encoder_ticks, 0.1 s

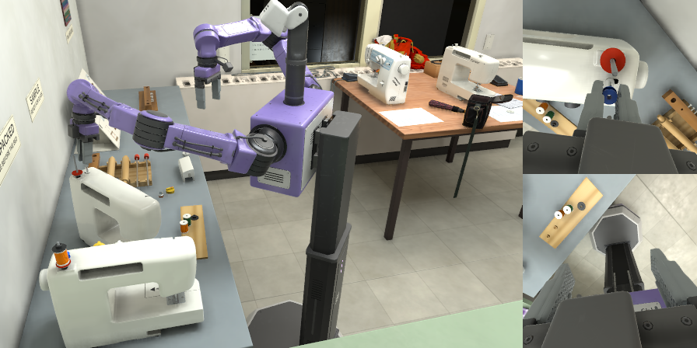R joints 141 20 79 99 102 111 -141, 359 1 446, 0 0 -100, 0 -100 0, 94. L joints 115 37 65 63 66 112 -124, 631 335 316, 5 16 -99, 95 -32 0, 18. Torso joints 826. Base. Camera -374 1258 973, 34 -80 -49, -92 -40 2
3655,2271,2942,3174,3212,3309,441,94,3359,2471,2786,2766,2795,3319,641,18,826,0,0,2048

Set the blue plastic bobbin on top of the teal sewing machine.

3655,2271,2942,3174,3212,3309,441,94,3353,2474,2788,2772,2795,3310,649,13,826,0,0,2048
